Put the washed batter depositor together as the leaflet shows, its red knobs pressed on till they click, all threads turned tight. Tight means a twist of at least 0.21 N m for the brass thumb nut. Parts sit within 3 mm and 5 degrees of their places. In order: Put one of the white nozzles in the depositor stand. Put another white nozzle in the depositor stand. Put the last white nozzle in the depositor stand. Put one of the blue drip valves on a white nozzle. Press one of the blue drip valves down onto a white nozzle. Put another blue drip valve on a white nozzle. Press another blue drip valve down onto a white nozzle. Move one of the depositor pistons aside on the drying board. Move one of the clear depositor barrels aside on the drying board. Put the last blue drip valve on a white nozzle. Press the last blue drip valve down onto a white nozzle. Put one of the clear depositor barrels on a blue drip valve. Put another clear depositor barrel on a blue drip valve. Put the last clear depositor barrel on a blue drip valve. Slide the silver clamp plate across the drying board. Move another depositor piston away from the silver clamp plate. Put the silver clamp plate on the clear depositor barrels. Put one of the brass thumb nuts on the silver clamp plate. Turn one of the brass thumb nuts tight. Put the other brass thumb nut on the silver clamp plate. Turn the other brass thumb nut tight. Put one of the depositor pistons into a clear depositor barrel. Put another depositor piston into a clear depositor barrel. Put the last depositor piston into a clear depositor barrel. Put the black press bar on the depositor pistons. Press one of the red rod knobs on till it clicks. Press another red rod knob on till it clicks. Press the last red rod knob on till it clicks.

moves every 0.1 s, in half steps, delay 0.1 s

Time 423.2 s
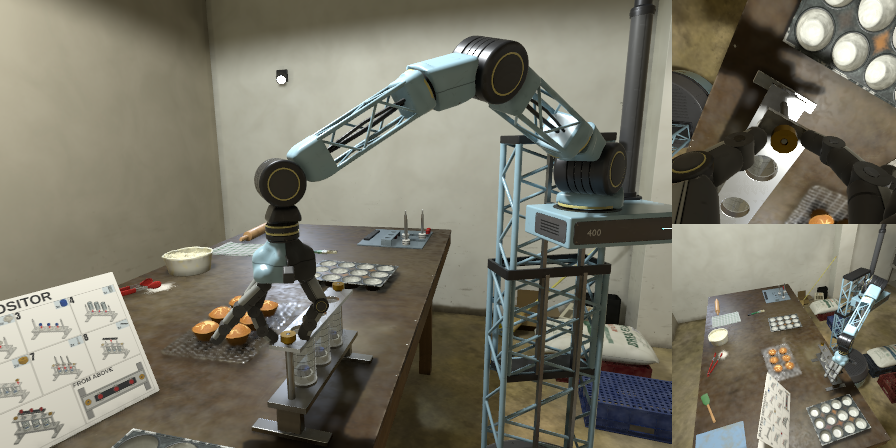C511 R481586440500600500403500475036t500470675i530624657m500528678r470616665e579467477

R500500500500408500500r500506495
R502500500500408500500
R502500502500408500500
R500500502500406500500r500505496
R500500500500406500500r500505496
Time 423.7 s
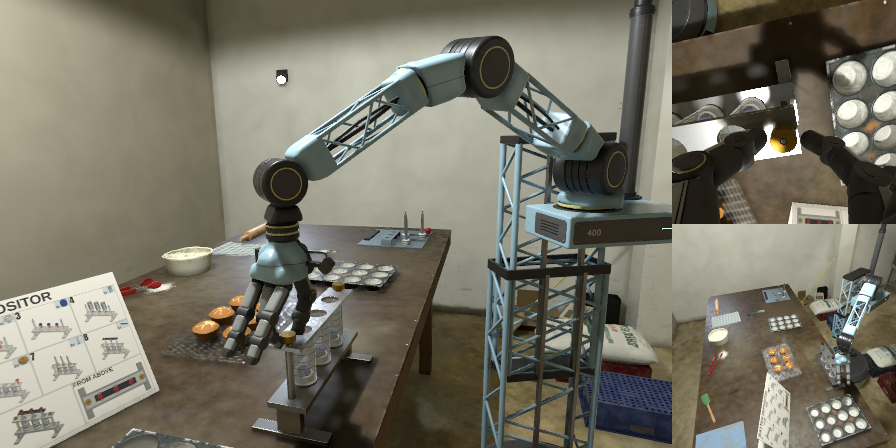C511 R481586440500600500456500410036t500470675i530624657m500528678r470618663e575465484

R500498500500406500500r500505496
R502498500500406500500r500504496
R500498500500406500500
R500500500500406500500
R500500498500408500500
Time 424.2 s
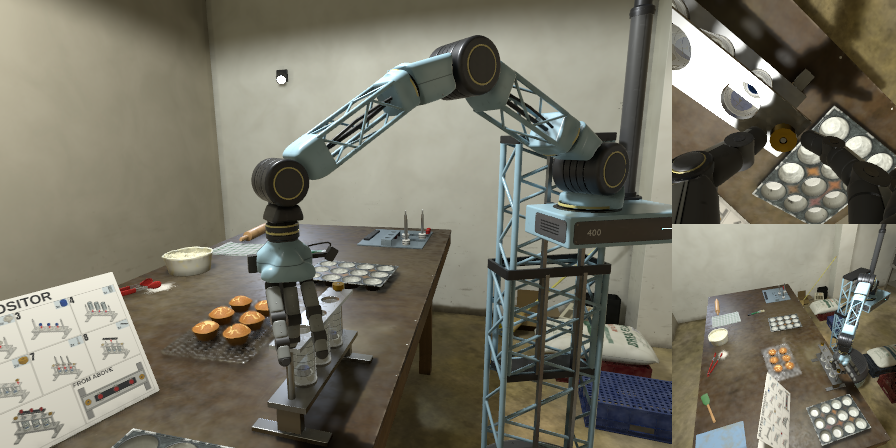C511 R481586440500600500541500409036t500470675i530624657m500528678r470624658e571465491

R502500500500418500500
R502500500500434500500
R500500500500462500500
hold
R500500500500498500500
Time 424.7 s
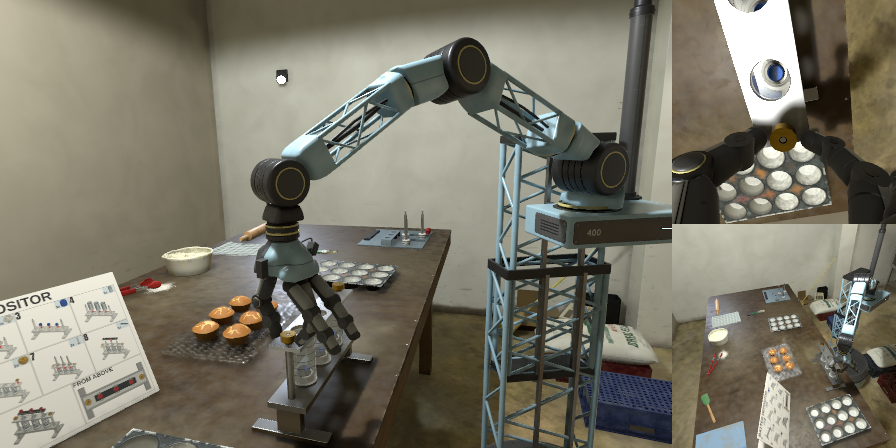C511 R481586440500600500585500447036t500470675i530624657m500528678r470624657e568466497

hold
hold
Rm500499500
R502498500500502500500t500504501m500495500
hold
Rt500504500m500495500
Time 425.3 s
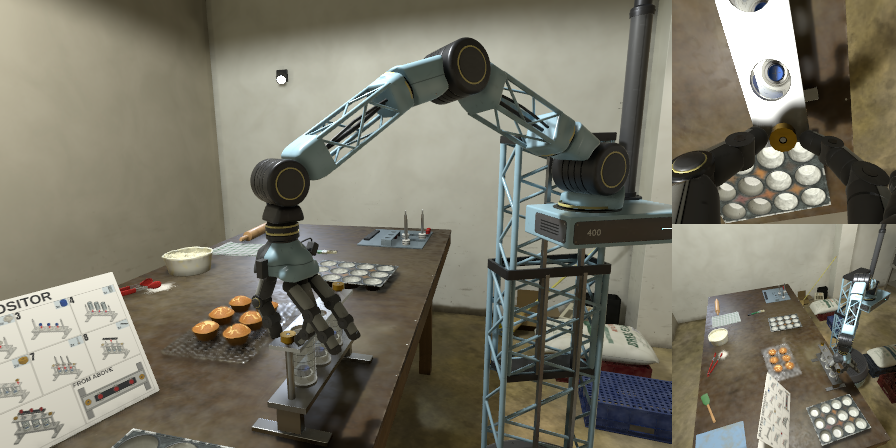C511 R481586440500600500584500446032t500471676i530624657m500526678r470624657e568466497

R500500500500502500500t500502500m500495500
R500500500500504500500t500511496i500498502m500484494r500498502
R500500500500510500500t500526489i500496504m500462481r500494505
R500500500500524500500t500539480i500493506m500447464r500493506
R500498500500552500500t500539479i500492506m500446463r500492506
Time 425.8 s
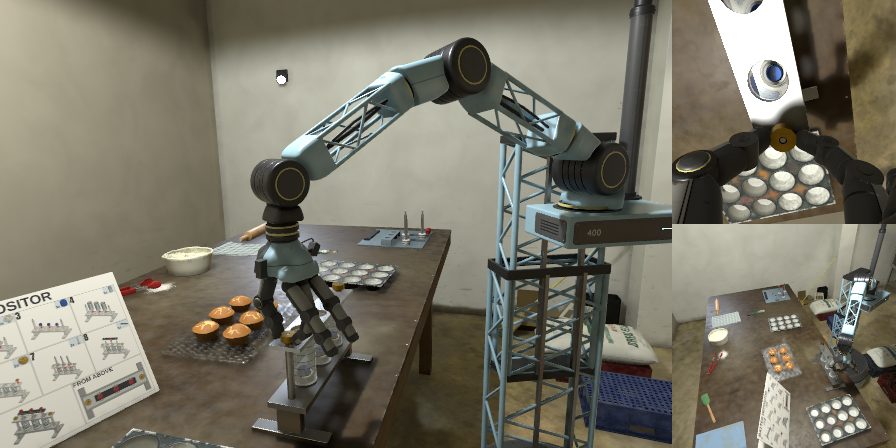C511 R481586440501600500581500441023t500475675i530622659m500521677r470621660e568466497

R502498500500578500500t500539479i500492506m500445463r500492506
R502496500500590500500t500538480i500492506r500492506
R502496500500594500500i500492505r500492505
R502496500500594500500i500492505r500492505
R502496500500592500500i500492505r500492505
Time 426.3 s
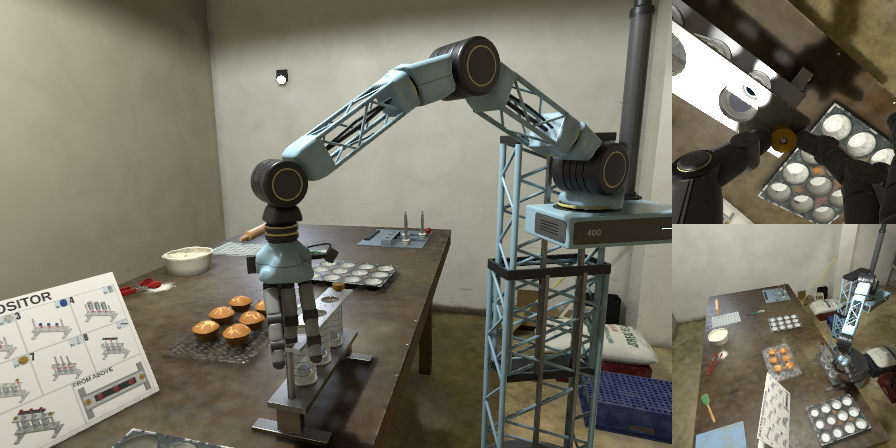C511 R481586440501600500519500402022t500476675i530609669m500521677r470609669e571465491

R502496500500592500500i500492505r500492505
R502496498500592500500i500492504r500492504
R502496498500592500500i500493503r500494503
R502496498500592500500i500494503r500496502
R502496498500592500500r500496502
